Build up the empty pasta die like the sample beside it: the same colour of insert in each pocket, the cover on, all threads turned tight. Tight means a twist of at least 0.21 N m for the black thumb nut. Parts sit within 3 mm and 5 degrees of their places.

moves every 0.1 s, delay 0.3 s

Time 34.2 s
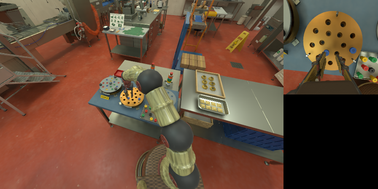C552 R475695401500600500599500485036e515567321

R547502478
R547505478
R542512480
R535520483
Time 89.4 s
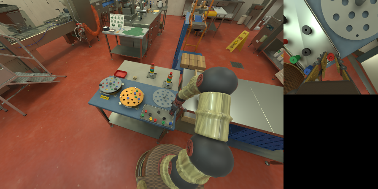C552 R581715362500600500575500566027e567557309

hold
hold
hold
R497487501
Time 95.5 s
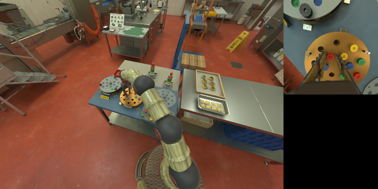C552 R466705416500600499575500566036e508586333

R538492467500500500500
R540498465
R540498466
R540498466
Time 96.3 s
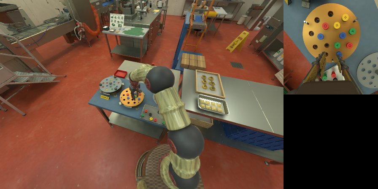C552 R491694394500600501575500566036e523560316

R540498466
R540499465
R540499465
R541499465
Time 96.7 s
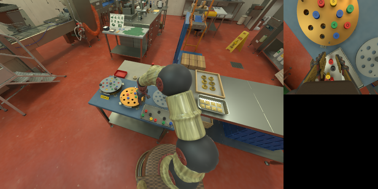C552 R507694379500600501575500566036e531552307

R541500466
R540502466
R540503466
R540504465
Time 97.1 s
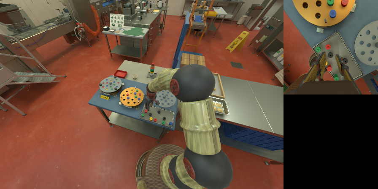C552 R524694365499600501575500566036e540546297

R540507466
R538512468
R534516472
R523517481
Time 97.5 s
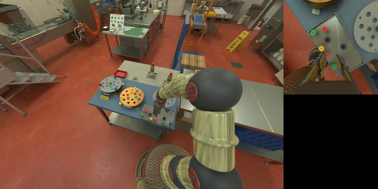C552 R541696350499600501575500566036e547542288

R512516489
R505509497
R502502499
hold
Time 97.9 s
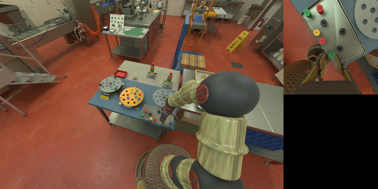C552 R554703339499600500575500566036e552543287

hold
R501507500
R501514501
R501516501
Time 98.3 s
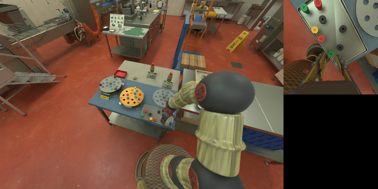C552 R555705337500600500575500566036e552544288

R501513500
R501512498
R501509498
R501504499
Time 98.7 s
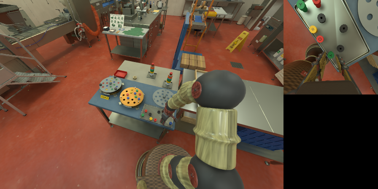C552 R555710338500600500575500566036e553547293

hold
R500499499
R500499499500500500481
hold
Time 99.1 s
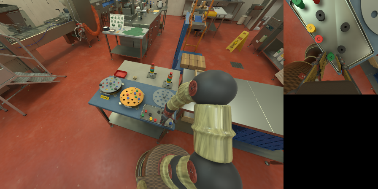C552 R555715338500600500575500566036e553550296

R501499500
hold
R501499499
hold
hold
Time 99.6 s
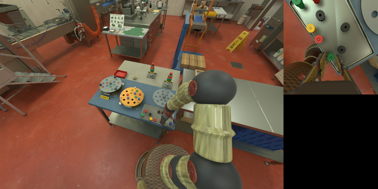C552 R555715338500600500575500566031e553550297

hold
hold
hold
hold
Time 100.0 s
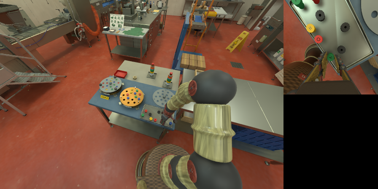C552 R555715338500600500575500566026e553550297

hold
R500500499
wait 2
R499488500
R496476503
R487465509
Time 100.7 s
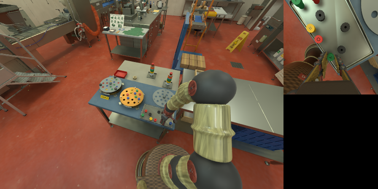C552 R555715338500600500575500566026e553550297

R478462516
R471466523
R466474528
R462482531
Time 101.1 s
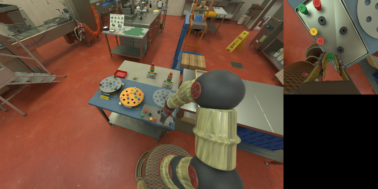C552 R553706340500600500575500566026e551545290

R461486532
R460490531
R460492531
R460494531
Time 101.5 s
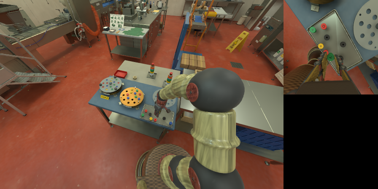C552 R539695352501600500575499566026e545543290

R460496532
R460498531
R461498532
R461498531
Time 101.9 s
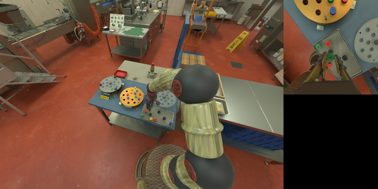C552 R521692366501600499575500566026e538546297

R461499531
R460499531
R461500531
R463502530
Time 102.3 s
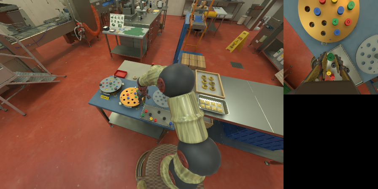C552 R504691380501600499575500566026e530552307

R465504528
R474506520
R485507512
R495504504
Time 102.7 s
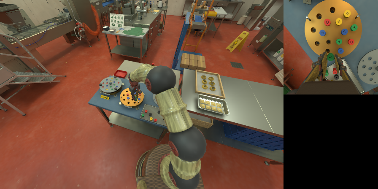C552 R487692394501600499575500566026e521561316

hold
hold
hold
R502508500
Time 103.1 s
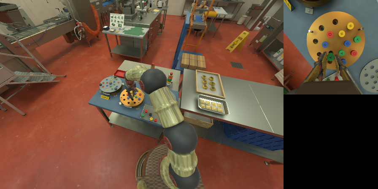C552 R479696400501600500575500566026e516567321

R502516501
R502518500
R501513499
R502512497
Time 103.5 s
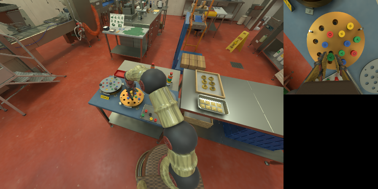C552 R479697400500600500575500566026e516568322

R501511498501500501510
R501507499
R501501499500500500500
hold
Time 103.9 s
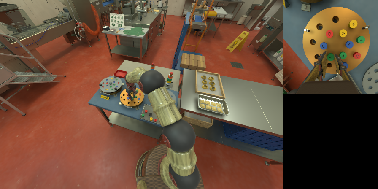C552 R479704400500600500575500566026e515572324

hold
hold
hold
hold
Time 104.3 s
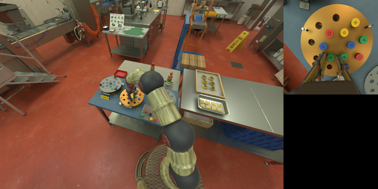C552 R479706400500600500575500566036e515573325

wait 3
R502497499
hold
R501498499
hold
R501497499
R503487498
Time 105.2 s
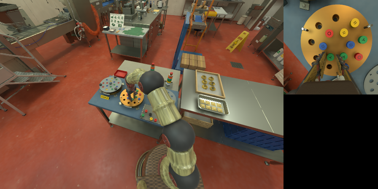C552 R480706400500600500575500566036e515572325

R506477495
R514471487
R524472478
R532480472
R536490468
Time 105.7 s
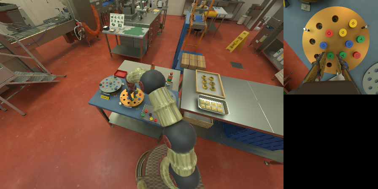C552 R481702399500600500575500566036e516569322

R537497467
R536499468
R536502468
R536506468
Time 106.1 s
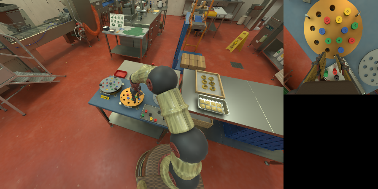C552 R492694389500600501575500566036e524558313

R532514471
R526521476
R516522486
R507517494
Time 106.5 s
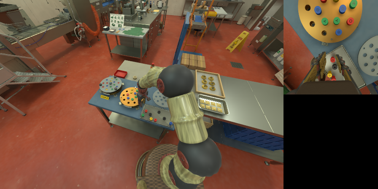C552 R508695375499600501575500566036e531551305

R502509498
hold
hold
hold
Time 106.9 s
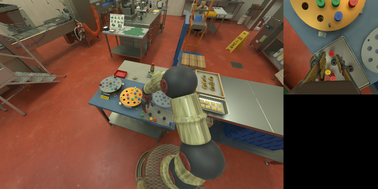C552 R514704369500600500575500566036e533553306

R503506500
R503513502
R503515501
R502513500
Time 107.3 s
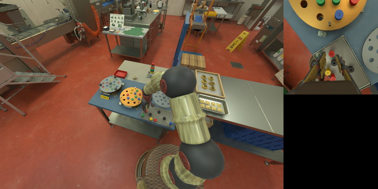C552 R515705368500600500575500566036e533554306

R502511498
R501508498
R501504499
R501501499
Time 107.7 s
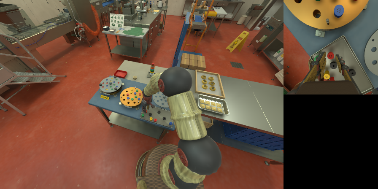C552 R515712369500600500575500566036e532557310

hold
R501498499500500500481
hold
R501499499
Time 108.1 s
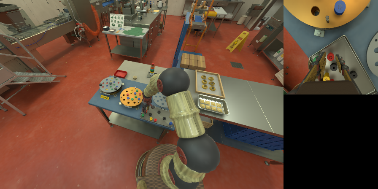C552 R516715369500600500575500566036e532559312

hold
hold
hold
hold
hold
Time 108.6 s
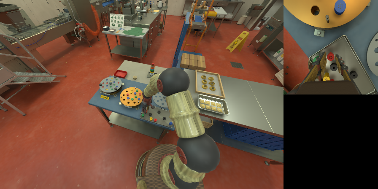C552 R516715369500600500575500566030e532559312

hold
hold
R499485500
R497472502500499500500
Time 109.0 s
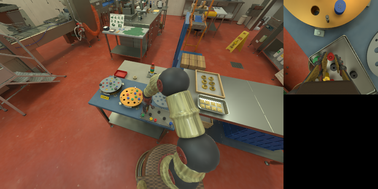C552 R516715369500600500575500566026e532559312

R489461507500498500500
R481458513500497500500
R471461521500495500500
R465470526500494500500
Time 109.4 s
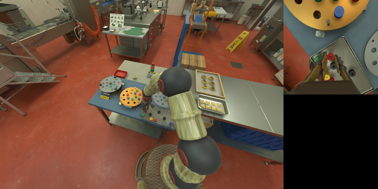C552 R515709369500600500575500566026e532556309

R461480529500494500500
R459486530500494501500
R458490530500493501500
R458493530501493501500
